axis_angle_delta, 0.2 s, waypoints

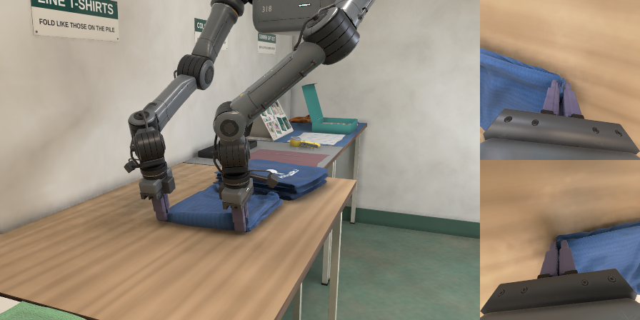R 460 -131 24, -24 -9 -97, -90 -35 26, 7. L 373 80 23, -25 -9 -96, 90 35 -26, 10. Base. Camera 1168 781 423, -73 -65 -21, -67 75 0

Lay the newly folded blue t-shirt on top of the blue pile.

right position: 0.1 0.1 0.1; rotation: -0.06 -1.00 -0.02 0.4; gripper: 0.6
left position: 0.1 0.1 0.1; rotation: 0.65 -0.76 -0.03 0.5; gripper: 0.1
